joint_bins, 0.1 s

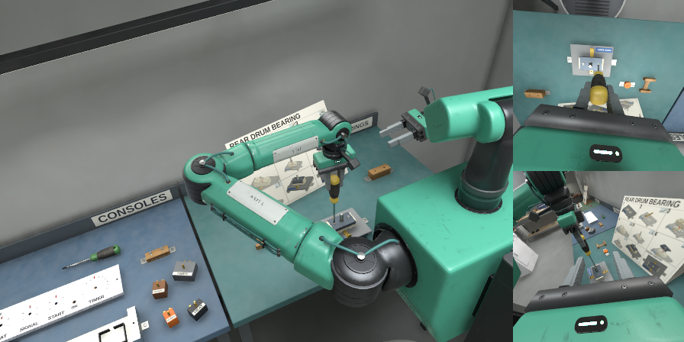R joints 56 68 -55 127 -55 35 -37, 486 -133 300, 19 94 -28, 96 -23 -13, 55. L joints 101 32 -93 120 -81 88 -99, 452 75 234, 0 0 -100, 12 99 0, 29. Torso joints 680. Base. Camera -304 523 1074, 73 -21 -66, -37 -92 -12

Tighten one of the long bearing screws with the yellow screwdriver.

128 128 128 128 128 128 128 127 129 128 128 129 129 127 151 0 128 128 128 128
